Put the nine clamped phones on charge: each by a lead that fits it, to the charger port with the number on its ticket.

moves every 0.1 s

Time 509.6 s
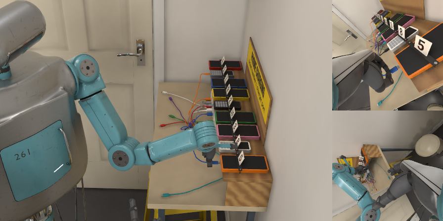C534 R485723441507479598558580513096t515488623i521606624m504606625e395702394 L536739512510599494504493400000t517462607i519448608m507455563e466718498

L502501499498502497500e497504505
L504501498498502498500
L505500499
L505500500
L503500500500500499500t502489494i502511493
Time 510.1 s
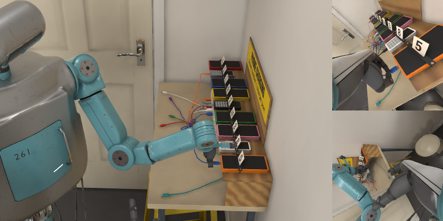C534 R485723441507479598558580513096t515488623i521606624m504606625e395702394 L538740511512599491502491400000t517462607i519448609m507455563e466718500

Lt502487493i503512492
Lt502486491i503514490
Lt502484490i503515489
L503500500t503484490
L505500500500501500500t502485491i503514490
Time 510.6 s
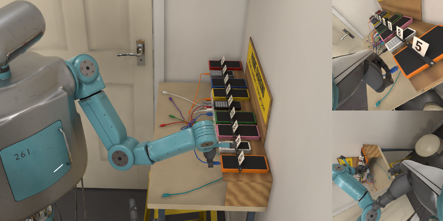C534 R485723441507479598558580513096t515488623i521606624m504606625e395702394 L538740511513599491502491400000t517462607i519448609m507455563e465718500

L507499500500502500500t502487492i503513491
L508499500t502488493
L508499500500502500500i502512492
L509499500t503489493
L509500500t503489494
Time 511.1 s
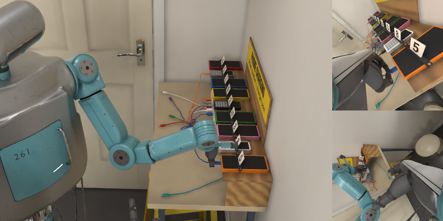C534 R485723441507480598558580513096t515488623i521606624m504606625e395702394 L539740511512599491499491400000t516462607i520448609m507455563e467718500

L507499499500500499500i502511493
hold
L504500500
L502500500
hold
